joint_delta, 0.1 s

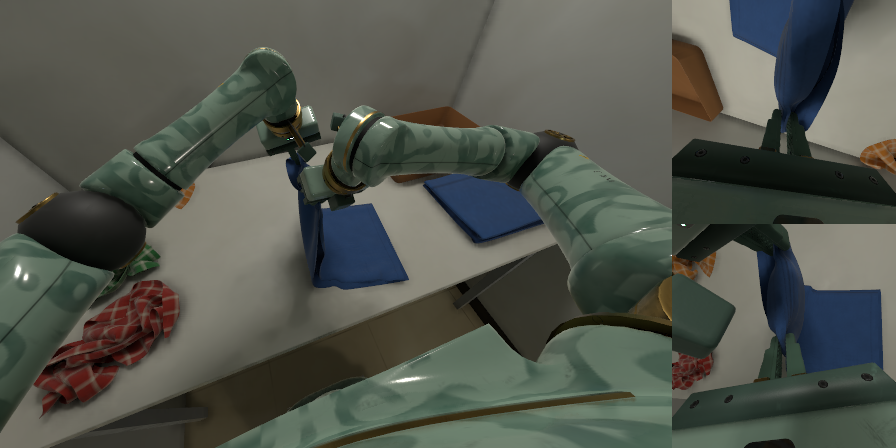R joints 80 41 -72 132 87 -107 114, 463 -103 222, 52 21 -83, 12 -98 -18, 8. L joints 87 -7 -66 61 87 -103 -89, 599 -104 229, 35 -21 -91, 8 98 -20, 10. Torso joints 319. Base. Head -20 52. Camera 145 -26 548, 58 -21 -78, -34 -94 0

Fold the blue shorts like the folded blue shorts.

R508477489497501487525501 L493525501538510486515496 B503490500
